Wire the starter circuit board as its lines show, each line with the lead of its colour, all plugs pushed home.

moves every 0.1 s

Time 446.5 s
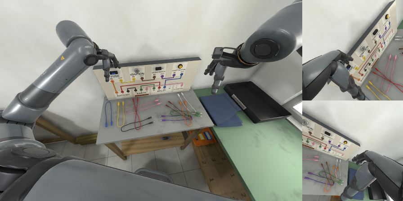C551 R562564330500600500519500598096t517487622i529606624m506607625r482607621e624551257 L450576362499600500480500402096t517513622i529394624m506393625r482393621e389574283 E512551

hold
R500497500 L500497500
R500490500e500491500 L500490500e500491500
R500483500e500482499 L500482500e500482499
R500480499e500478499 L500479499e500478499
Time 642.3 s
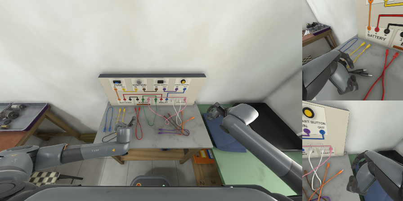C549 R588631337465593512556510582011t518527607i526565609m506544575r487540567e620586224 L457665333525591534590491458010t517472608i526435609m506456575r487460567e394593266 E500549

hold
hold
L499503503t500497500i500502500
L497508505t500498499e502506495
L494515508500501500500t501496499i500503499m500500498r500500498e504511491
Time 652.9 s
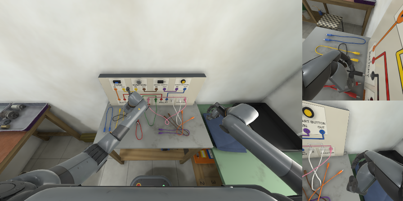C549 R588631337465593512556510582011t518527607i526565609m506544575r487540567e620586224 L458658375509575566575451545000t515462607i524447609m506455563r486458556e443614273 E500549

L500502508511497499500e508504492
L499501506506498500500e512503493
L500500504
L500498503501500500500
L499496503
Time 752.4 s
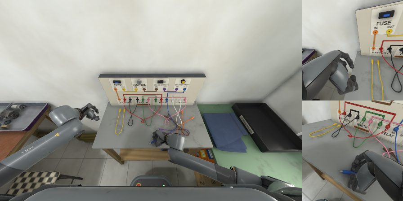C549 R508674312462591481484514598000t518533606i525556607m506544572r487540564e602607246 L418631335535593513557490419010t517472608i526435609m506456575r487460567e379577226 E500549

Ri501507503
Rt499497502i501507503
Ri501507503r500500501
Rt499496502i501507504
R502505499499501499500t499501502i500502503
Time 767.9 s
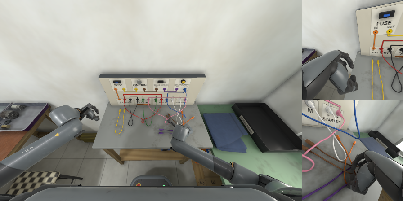C549 R556673328491599509586503550004t518531607i525560607m506544574r487540566e601609247 L418631335535593513557490419010t517472608i526435609m506456575r487460567e379577226 E500549

Rt501504499i500497500m500500497r500500498
Rt501508497i499493498m500500497r500500497
Rm500500497
Rt500504499i500496500m500500497r500500497
Rt500500501i500499502m500500497r500500497
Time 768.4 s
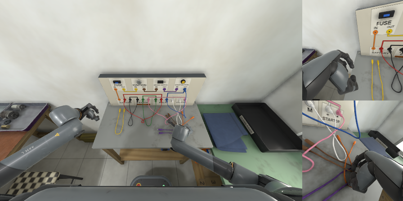C549 R556673328491599509587503550000t518538605i525555605m506544571r487540563e600609247 L418631335535593513557490419010t517472608i526435609m506456575r487460567e379577225 E500549

Rt499496502i500503503m500500497
Rt499497502r500501498
Ri500502502m500500501r500501501
Rm500500503r500500503
Rm500500504
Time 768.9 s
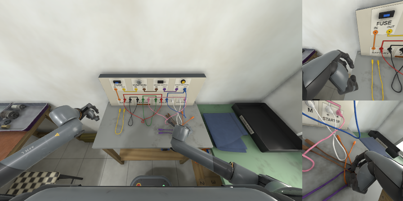C549 R556673328491599509586503550000t518535607i525556607m506544570r487541562e600609247 L418631335535593513557490419010t517472608i526435609m506456575r487460567e379577226 E500549

Rt500501500i500500502r500500502
R500503499t500503499i500498501m500500501
Rt501505497i500496499m500500497r500500497
R500503499t501505498
Ri500496499m500500497r500500497
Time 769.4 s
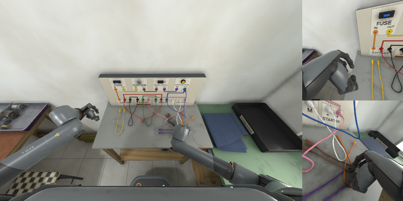C549 R556673327491599509586503550000t518538606i525554606m506544570r487541561e600609247 L418631335535593513557490419010t517472608i526435609m506456575r487460567e379577225 E500549

Rt500504499m500500497r500500497
Rm500500497
Rm500500497r500501497
Rt500504498m500500497
hold
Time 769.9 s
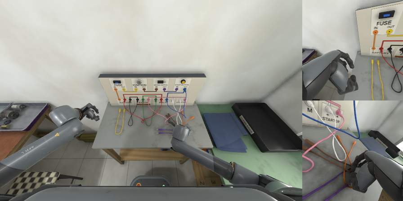C549 R556673327491599509586504550000t518538607i525554607m506544565r487542557e600609247 L418631335535593513557490419010t517472608i526435609m506456575r487460567e379577225 E500549

Rm500501498r500501499
hold
hold
R499500499
R499495499
R499489499i500496499
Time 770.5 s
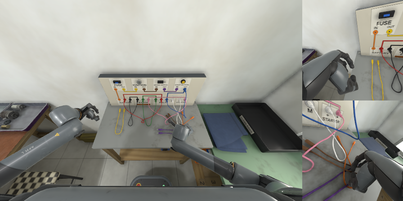C549 R556671327491599508586504550000t518538607i525553607m506545563r486542557e601608246 L418631335535593513557490419010t517472608i526435609m506456575r487460567e379577225 E500549

R499483500
R500475500t500505498e506495503
R500468500499499501500
R498462501498498502500
R495458501498496504500
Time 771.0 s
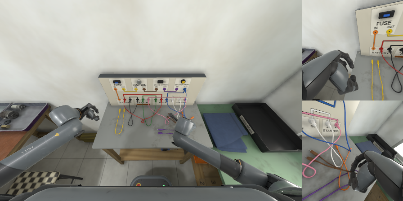C549 R555655327488599506585507552000t518538607i525553607m506545563r486542557e603606247 L418631335535593513557490419010t517472608i526435609m506456575r487460567e378577225 E500549

R493457501497494506500e508492505
R491457500495492508500e507492508
R489457501493491510500e504494510
R488459501492490511500e501496512
R487459502492489510500
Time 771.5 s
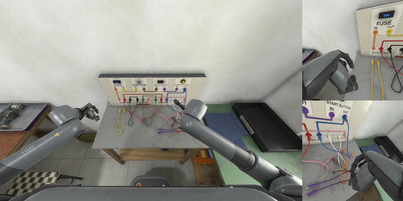C549 R548631327471595492572527564000t518538607i525553607m506545563r486542557e606602251 L418631335535593513557490419010t517472608i526435609m506456575r487460567e378577225 E500549

R487458502492489510500
R487458502491490510500e497493524
R487458501491490509500e506480531
R487459501490491508500e512470534
R488459502490491508500e512466533
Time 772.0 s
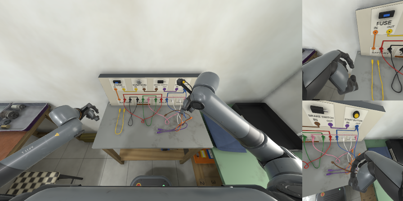C549 R541607326460586469553549569000t518538607i525553607m506545563r486542557e607595266 L418631335535593513557490419010t517472608i526435609m506456575r487460567e378577225 E500549

R490462502491493507500e510466527
R492467501493495505500e509467522
R495474501496497503500e509471515
R498481501498499502500e508477508
R500490500e505487503
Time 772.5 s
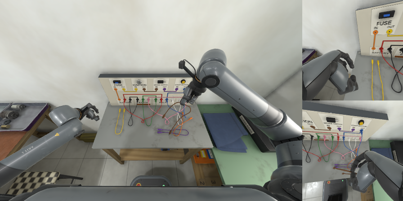C549 R538593327457581459544558568000t518538607i525553607m506545563r486542557e612578277 L418631335535593513557490419010t517472608i526435609m506456575r487460567e379577225 E500549

R501497500
hold
hold
hold
hold
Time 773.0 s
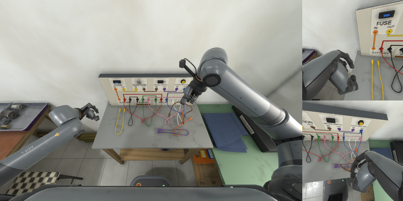C549 R538592326457580459544559568000t518538607i525553607m506545563r486542557e613577277 L418631335535593513557490419010t517472608i526435609m506456575r487460567e379577225 E500549

hold
hold
hold
hold
hold
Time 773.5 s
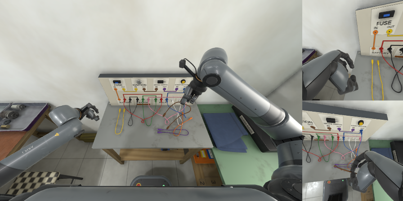C549 R538592327457580459544558568000t518538607i525553607m506545563r486542557e613577277 L418631335535593513557490419010t517472608i526435609m506456575r487460567e378577225 E500549

hold
hold
hold
hold
hold
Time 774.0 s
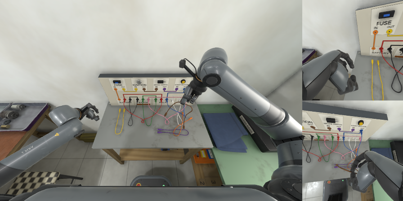C549 R538592327457580459544559568000t518538607i525553607m506545563r486542557e613577277 L418631335535593513557490419010t517472608i526435609m506456575r487460567e378577225 E500549

hold
hold
hold
hold
hold
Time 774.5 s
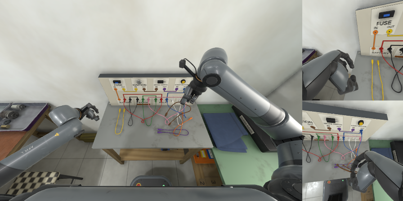C549 R538592327457580459544558568000t518538607i525553607m506545563r486542557e613577277 L418631335535593513557490419010t517472608i526435609m506456575r487460567e378577225 E500549

hold
hold
hold
hold
hold
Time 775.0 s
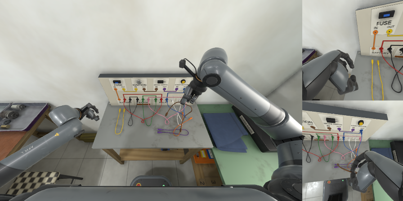C549 R538592327457580459544558568000t518538607i525553607m506545563r486542557e613577277 L418631335535593513557490419010t517472608i526435609m506456575r487460567e378577225 E500549

hold
hold
hold
hold
hold
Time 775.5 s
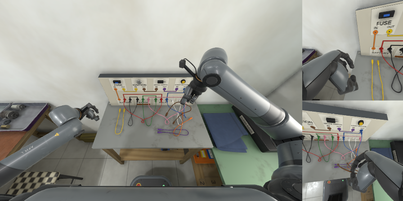C549 R538592327457580459544558568000t518538607i525553607m506545563r486542557e613577277 L418631335535593513557490419010t517472608i526435609m506456575r487460567e378577225 E500549

hold
hold
hold
hold
hold
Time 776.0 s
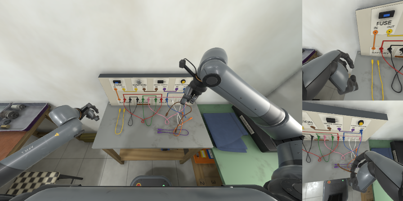C549 R538592327457580459544558568000t518538607i525553607m506545563r486542557e613577277 L418631335535593513557490419010t517472608i526435609m506456575r487460567e378577225 E500549

hold
hold
hold
hold
hold
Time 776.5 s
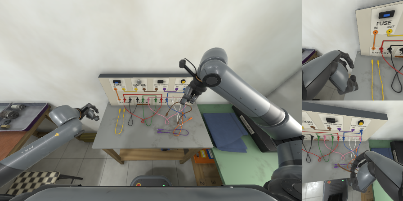C549 R538592327457580459544558568000t518538607i525553607m506545563r486542557e613577277 L418631335535593513557490419010t517472608i526435609m506456575r487460567e378577225 E500549

hold
hold
hold
hold
hold
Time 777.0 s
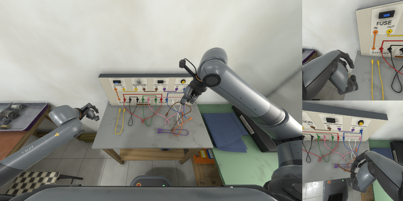C549 R538592327457580459544558568000t518538607i525553607m506545563r486542557e613577277 L418631335535593513557490419010t517472608i526435609m506456575r487460567e378577225 E500549

hold
hold
hold
hold
hold
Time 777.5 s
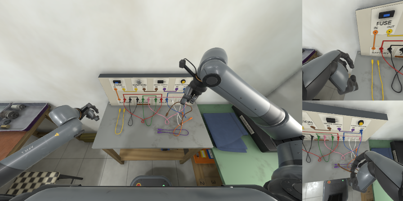C549 R538592327457580459544558568000t518538607i525553607m506545563r486542557e613577277 L418631335535593513557490419010t517472608i526435609m506456575r487460567e378577225 E500549

hold
hold
hold
hold
hold
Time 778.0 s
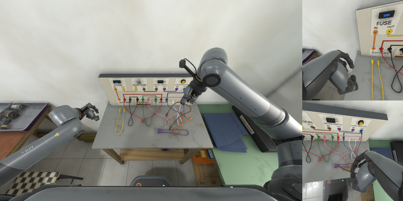C549 R538592327457580459544558568000t518538607i525553607m506545563r486542557e613577277 L418631335535593513557490419010t517472608i526435609m506456575r487460567e378577225 E500549

hold
hold
hold
hold
hold
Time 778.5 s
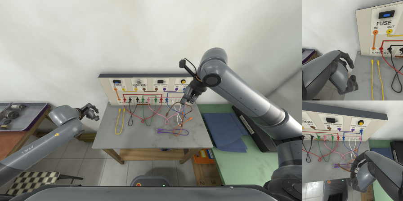C549 R538592327457580459544558568000t518538607i525553607m506545563r486542557e613577277 L418631335535593513557490419010t517472608i526435609m506456575r487460567e378577225 E500549

hold
hold
hold
hold
hold
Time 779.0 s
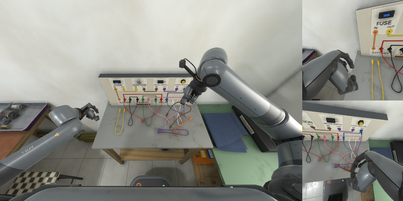C549 R538592327457580459544558568000t518538607i525553607m506545563r486542557e613577277 L418631335535593513557490419010t517472608i526435609m506456575r487460567e378577225 E500549

hold
hold
hold
hold
hold
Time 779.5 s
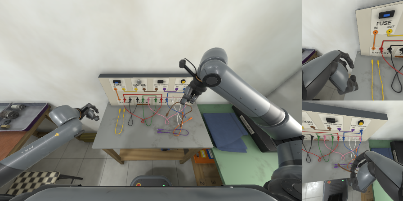C549 R538592327457580459544558568000t518538607i525553607m506545563r486542557e613577277 L418631335535593513557490419010t517472608i526435609m506456575r487460567e378577225 E500549

hold
hold
hold
hold
hold
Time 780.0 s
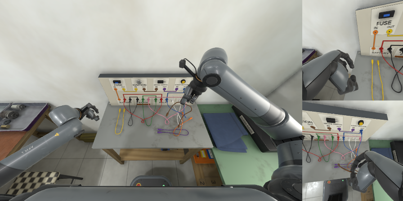C549 R538592327457580459544558568000t518538607i525553607m506545563r486542557e613577277 L418631335535593513557490419010t517472608i526435609m506456575r487460567e378577225 E500549

hold
hold
hold
hold
hold
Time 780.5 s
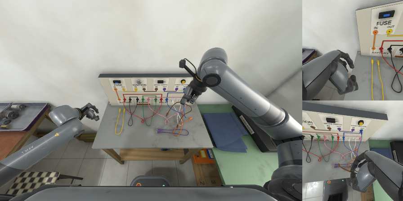C549 R538592327457580459544558568000t518538607i525553607m506545563r486542557e613577277 L418631335535593513557490419010t517472608i526435609m506456575r487460567e378577225 E500549

hold
hold
hold
hold
hold
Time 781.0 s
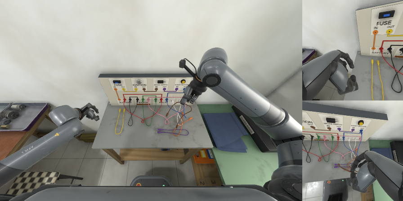C549 R538592327457580459544558568000t518538607i525553607m506545563r486542557e613577277 L418631335535593513557490419010t517472608i526435609m506456575r487460567e378577225 E500549

hold
hold
hold
hold
hold
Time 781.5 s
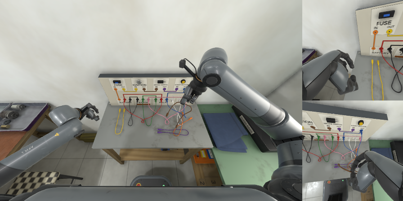C549 R538592327457580459544558568000t518538607i525553607m506545563r486542557e613577277 L418631335535593513557490419010t517472608i526435609m506456575r487460567e378577225 E500549

hold
hold
R494501500501497500500e499497503
R488502500503495500500e498493506
R482503500504492499500e499489509
R476504500506490499500e497487512
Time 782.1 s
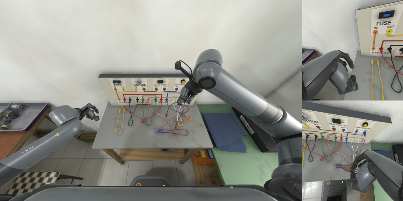C549 R533593327461582459539556573000t518538607i525553607m506545563r486542557e612575279 L418631335535593513557490419010t517472608i526435609m506456575r487460567e378577225 E500549

R470505501508487500500e494489514
R464507501509484501500e489497516
R458508502510482502500
R453509502511480502500
R450510501512479503500
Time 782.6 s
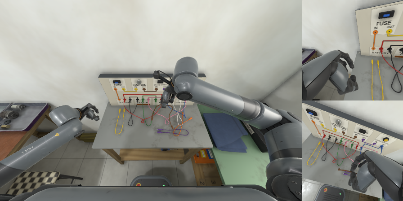C549 R512598327472589463513542590000t518538607i525553607m506545563r486542557e604574289 L418631335535593513557490419010t517472608i526435609m506456575r487460567e378577225 E500549

R450510501512479504500
R452511501511480505500e474517512
R454513501510481506500
R459514501509483506500
R466513501508485506500
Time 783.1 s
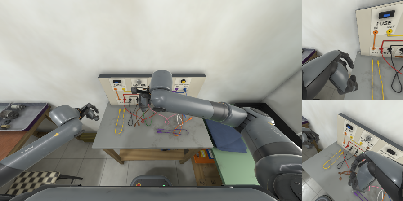C549 R487604328477593471474523594000t518538607i525553607m506545563r486542557e590581296 L418631335535593513557490419010t517472608i526435609m506456575r487460567e379577225 E500549

R478517500506488505500
R490523499505490505500
R506527498503492504500
R520529497502494502500
R534528495501496502500i500496498
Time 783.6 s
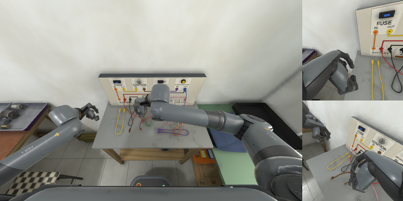C549 R485617328476594475456513589000t518538607i525553607m506545563r486542557e593586291 L418631335535593513557490419010t517472608i526435609m506456575r487460567e379577225 E500549

R543527493500497501500
R544529493500497500500
R542532493500498500500
R539535494500498500500e526491471
R535538495499498500500
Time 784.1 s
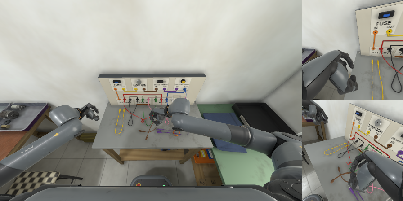C549 R507634324476594474451512587000t518538607i525553607m506545563r486542557e611584273 L418631335535593513557490419010t517472608i526435609m506456575r487460567e378577225 E500549

R533541495499498500500
R531544495500498500500
R528545495
R525545496500499500500
R519541497500498500500
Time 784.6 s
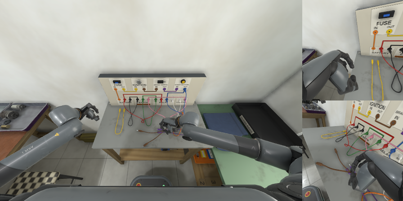C549 R524658322477593473449512585000t518538607i525553607m506545563r486542557e617584262 L418631335535593513557490419010t517472608i526435609m506456575r487460567e378577225 E500549

R514537498
R508527499
R505517499
R502508499
hold
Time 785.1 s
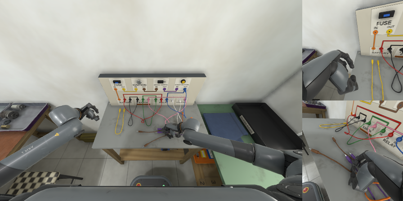C549 R528671321477593472448512584000t518538607i525553607m506545563r486542557e615588260 L418631335535593513557490419010t517472608i526435609m506456575r487460567e378577225 E500549

R500500500
hold
hold
hold
hold
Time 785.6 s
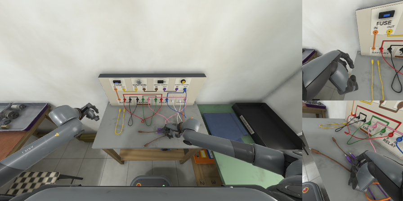C549 R528671321477593472448512584000t518538607i525553607m506545563r486542557e615588260 L418631335535593513557490419010t517472608i526435609m506456575r487460567e378577225 E500549

R502499500500504500500
R504499499500508500500
R507498498500514500500
R509498498500520499500
R510500498500523500500
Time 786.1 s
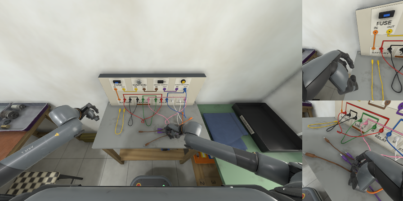C549 R531671321472593477467513593000t518538607i525553607m506545563r486542557e615592251 L418631335535593513557490419010t517472608i526435609m506456575r487460567e378577225 E500549

R509501498500522500500
R507502498501517500500e493512478
R505502499501511500500e495507486
R502501500500505500500
hold
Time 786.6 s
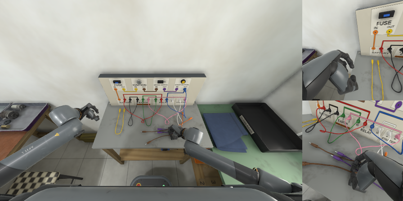C549 R534671321467593486493512599000t518538607i525553607m506545563r486542557e612598240 L418631335535593513557490419010t517472608i526435609m506456575r487460567e379577225 E500549

R500500500
hold
hold
Rt500502499i500500499m500499503r500500502
Rt500495500i501507501m500500506r500498506
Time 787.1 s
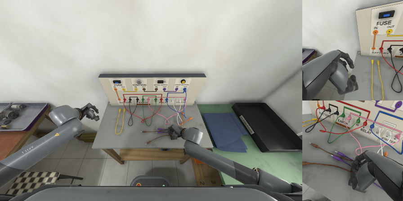C549 R534671321467593486493512599000t518538607i525553607m506545564r486542557e612598240 L418631335535593513557490419010t517472608i526435609m506456575r487460567e379577225 E500549

Rt499490501i501511502m500498508r500499506
Rt499489501i501511502m500499508r500499506
Rm500500506r500499505
Rt500497500i500502500r500499504
hold
